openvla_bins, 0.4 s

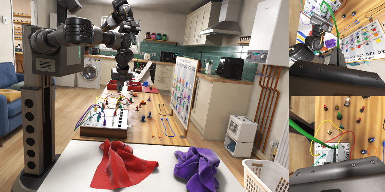R -143 -47 1131, -20 73 65, 96 2 28, 9. L -58 -306 1124, 24 93 -26, 83 -6 56, 2. Base. Camera 1215, 10 -97 -23

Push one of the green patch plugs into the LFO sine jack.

102 154 102 128 106 121 1 123 174 142 147 176 151 0 128 128 128
